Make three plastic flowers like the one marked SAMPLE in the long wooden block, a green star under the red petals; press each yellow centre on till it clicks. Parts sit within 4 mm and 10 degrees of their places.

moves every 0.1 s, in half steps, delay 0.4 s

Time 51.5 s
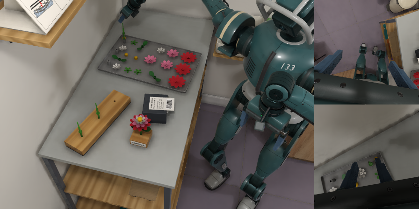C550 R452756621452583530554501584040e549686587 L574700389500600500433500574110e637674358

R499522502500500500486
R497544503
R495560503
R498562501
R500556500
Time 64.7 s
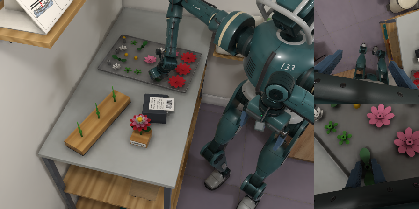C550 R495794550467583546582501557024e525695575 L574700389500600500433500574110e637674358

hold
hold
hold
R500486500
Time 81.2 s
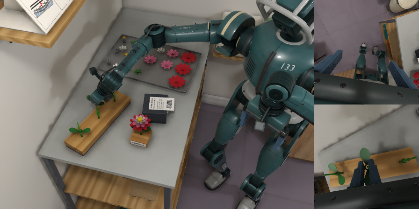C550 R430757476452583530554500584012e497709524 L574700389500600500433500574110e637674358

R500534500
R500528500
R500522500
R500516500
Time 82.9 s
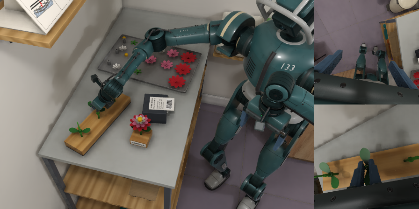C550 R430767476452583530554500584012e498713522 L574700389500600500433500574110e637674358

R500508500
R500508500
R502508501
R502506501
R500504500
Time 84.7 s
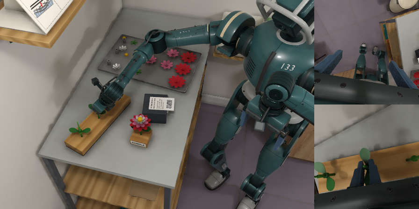C550 R430772477452583530554500584012e498715522 L574700389500600500433500574110e637674358

R500512500
R500512500
R500508500
hold
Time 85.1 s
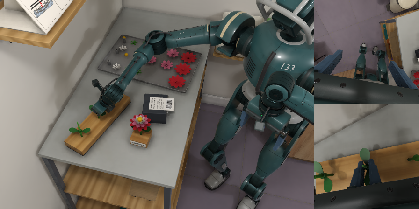C550 R430774476452583530554500584012e499716521 L574700389500600500433500574110e637674358

R500500500
hold
hold
hold
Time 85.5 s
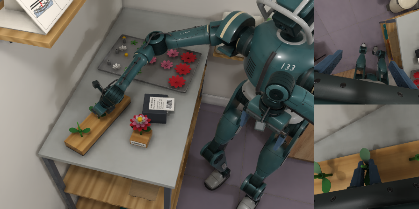C550 R430776476452582530554501584012e499716521 L574700389499600500433500574110e637674358

hold
hold
R500500500500500500515
R500500500500500500509
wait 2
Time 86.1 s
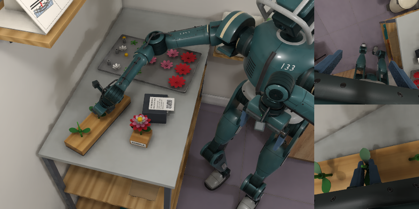C550 R430776476452583530554500584012e499716521 L574700389500600500433500574110e637674358

R500490500
R500474500
R500450500
R500430500
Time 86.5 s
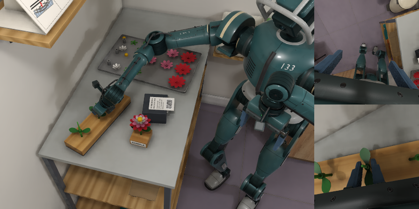C550 R430776476452583530554500584021e499716521 L574700389500600500433500574110e637674358

R500416506500500500515
R501410519
R503422547500504500500
R506448577500512500500
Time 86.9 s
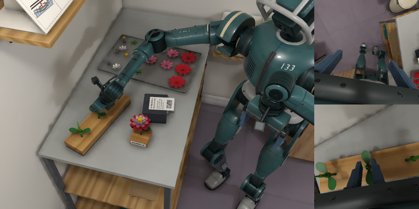C550 R430768477452583530554501584021e498714522 L574700389500600500433500574110e637674358

R509470601500520500500
R515482609500526500500
R519486608500528500500
R521490609501530498500
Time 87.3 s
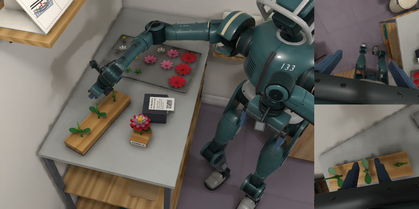C550 R431751483453582531556501583036e498708528 L574700388500600500433500574110e637674358

R525494610501532498500
R528496609500536500500
R529496605500536500500
R530500601501536498500
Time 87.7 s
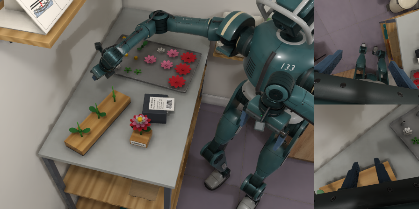C550 R434746510460583540572501569036e503705547 L574700389500600500433500574110e637674358

R530502599502536501500
R532502595502536501500
R534504594500536500500
R535506592500536500500
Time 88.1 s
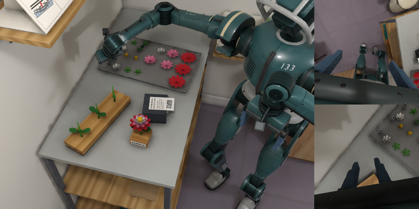C550 R440746532473583549588501548036e510702558 L574700389500600500433500574110e637674358

R537508591500538500500
R540510589500536500500
R542514590500536500500
R542516588500536500500
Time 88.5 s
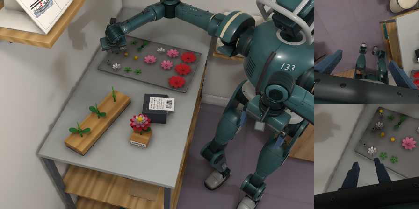C550 R446747550484583554596501526036e515700565 L574700389500600500433500574110e637674358

R544518589501536498500e525492527
R545522591500536500500
R548528590500536500500
R552534589500534500500
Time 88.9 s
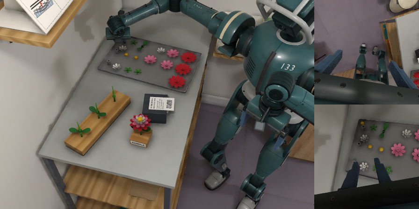C550 R456750572501583556600501496036e523696574 L574700389500600500433500574110e637674358

R552540585500532500500
R551548580500532500500
R549558573500528500500
R545570564500524500500
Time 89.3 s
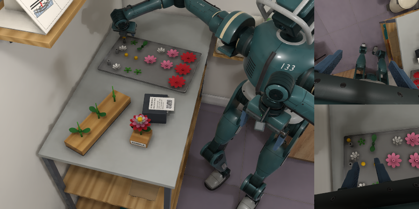C550 R466756591517583554595501470036e529694578 L574700389500600500433500574110e637674358

R537576551502520501500
R525576535502516501500
R514566521500510500500
R507552511
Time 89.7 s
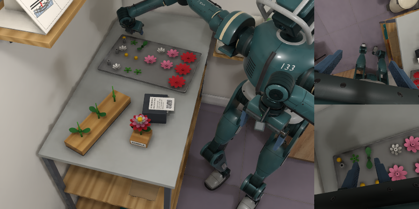C550 R476767606527583550588500452036e531693579 L574700389499600500433500574110e637674358

R503536503
R502524501
R500512500
R500504500
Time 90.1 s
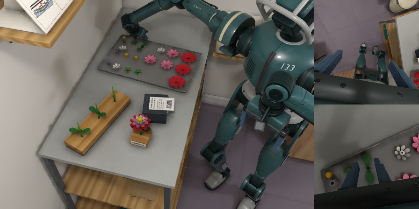C550 R481782613532582547582500443036e527696576 L574700389500600500433500574110e637674358

hold
hold
R496516501500498500488
R492532500
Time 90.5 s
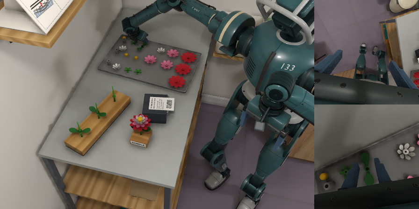C550 R481787613532582547583500443036e524698575 L574700389500600500433500574110e637674358

R492538500
R496532501
R499520502
R500508500
hold
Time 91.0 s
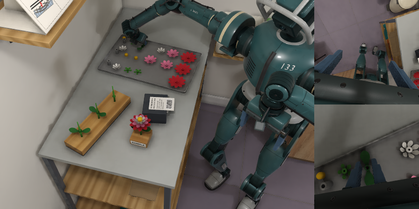C550 R480791613532582547583500444024e522700573 L574700389500600500433500574110e637674358

R500502500
R500500500499500502476
R500500500
hold
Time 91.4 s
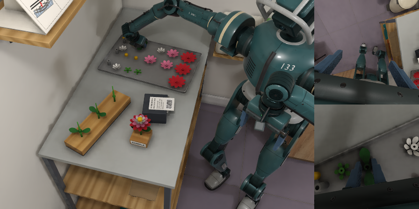C550 R480795613532582547583500444024e519703570 L574700389500600500433500574110e637674358

hold
hold
hold
hold
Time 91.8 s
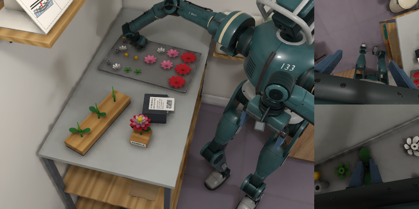C550 R480795613531583547583501444013e520703570 L574700389500600500433500574110e637674358

hold
R500488500
R501472498
R498452493500496500500
R495438482501492498500
R489430461501484498500e542472534
R483428440500474500500
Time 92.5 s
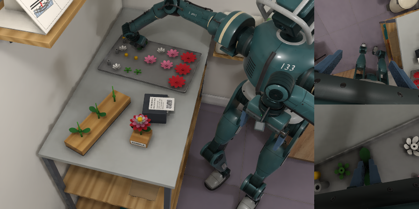C550 R480794613531583547583500444012e520702571 L574700389500600500433500574110e637674358

R477432426500466500500
R476444422501464498500
R474458421501464498500
R476466422501464498500
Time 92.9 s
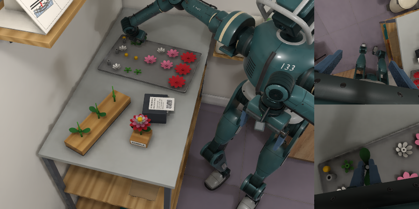C550 R478782608528583549587500450012e527696577 L574700389500600500433500574110e637674358

R475470423498462499500
R477474426498462499500
R477478426500464500500
R477482426500464500500
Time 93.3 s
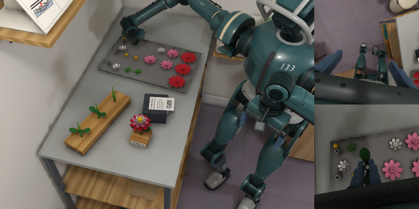C550 R473769592514582555597501474012e532693580 L574700389500600500433500574110e637674358

R476484428500462500500
R478484428501462498500
R476486428499464498500
R476488428498464499500
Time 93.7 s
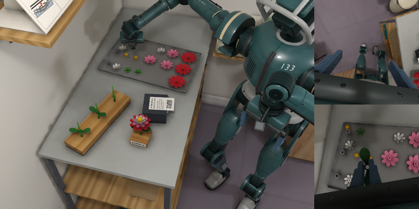C550 R468762574497582557600501505012e531693579 L574700389500600500433500574110e637674358

R477488426500464500500
R475488423500462500500
R476490420500462500500
R475490417499464502500
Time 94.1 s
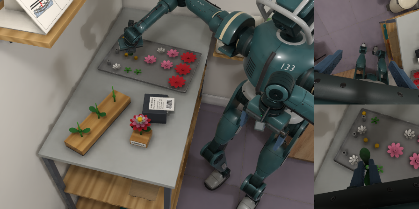C550 R463759561484583554596500529012e528694578 L574700389500600500433500574110e637674358

R474492415500464500500
R471494410498464499500
R471494401498464499500
R470496399500466500500e459518456
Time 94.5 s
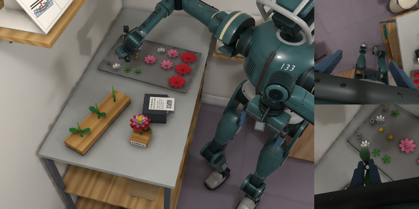C550 R458757544469583547584500554012e524696574 L574700389500600500433500574110e637674358

R473500404500470500500e459514450
R476502415499478502500e465512452
R482506434499488502500
R487508452500496500500
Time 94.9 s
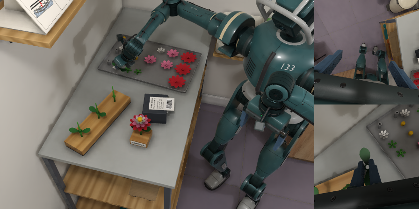C550 R453755524458583537567501574012e516700567 L574700389500600500433500574110e637674358

R492508472
R496508486
R497506495
hold
